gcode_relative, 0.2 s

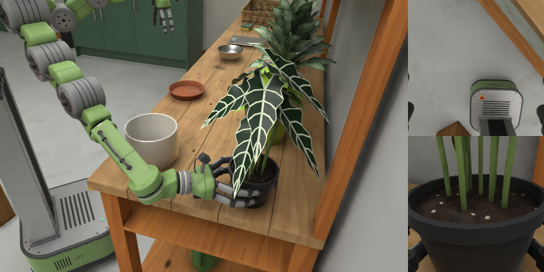R 493 -800 60, 96 -26 -12, -26 -97 0, 112, tips 18 -64 147, 18 65 147, -18 58 147, -18 -57 147. L 652 190 194, 0 0 -100, 0 -100 0, 126, tips 18 74 147, 18 -74 147, -18 -74 147, -18 74 147. Camera 118 -1273 610, 38 73 -57, 89 -46 2

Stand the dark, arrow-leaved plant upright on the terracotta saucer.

T1 G91 G1 X-2.1 Y1.9 Z8.8 A0.1 B0.0 C0.3 S96.5
T1 M100 (thumb) 0.0 4.6 -0.4
T1 M100 (index) 0.0 -6.3 -0.9
T1 M100 (middle) 0.0 -6.1 -1.5
T1 M100 (ring) 0.0 5.9 -1.6
T2 G91 G1 X0.0 Y0.1 Z0.0
